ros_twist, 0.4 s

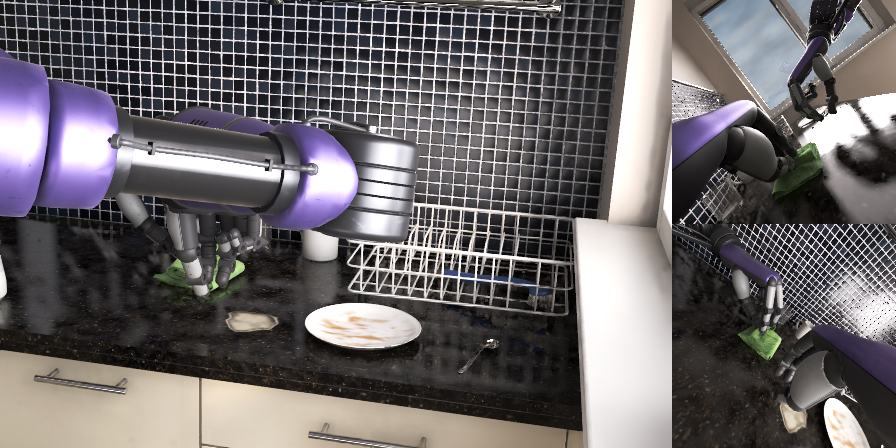R 626 251 65, 13 11 -98, 76 63 17, 23, tips 26 57 218, 41 106 219, 11 106 219, -17 70 115, -37 68 104. L 671 454 59, 36 -50 -79, -46 64 -62, 0, tips 26 -67 218, 43 -89 220, 11 -90 220, -18 -76 98, -39 -73 89. Camera -12 -1170 614, 52 81 -27, 85 -53 4

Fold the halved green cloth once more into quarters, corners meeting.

right_twist: {linear: {x: 0.000, y: 0.000, z: 0.000}, angular: {x: 0.00, y: 0.00, z: 0.00}}
right_gripper: {position: 0.023}
right_thumb: {thumb_x: 0.000, thumb_y: 0.000, thumb_z: 0.000}
right_index: {index_x: 0.000, index_y: 0.000, index_z: 0.000}
right_middle: {middle_x: 0.000, middle_y: 0.000, middle_z: 0.000}
right_ring: {ring_x: 0.000, ring_y: 0.000, ring_z: 0.000}
right_little: {little_x: 0.000, little_y: 0.000, little_z: 0.000}
left_twist: {linear: {x: -0.004, y: 0.003, z: -0.015}, angular: {x: 0.12, y: 0.06, z: 0.01}}
left_gripper: {position: 0.000}
left_thumb: {thumb_x: 0.000, thumb_y: 0.000, thumb_z: 0.000}
left_index: {index_x: 0.000, index_y: 0.000, index_z: 0.000}
left_middle: {middle_x: 0.000, middle_y: 0.000, middle_z: 0.000}
left_ring: {ring_x: 0.000, ring_y: 0.000, ring_z: 0.000}
left_little: {little_x: 0.000, little_y: 0.000, little_z: 0.000}
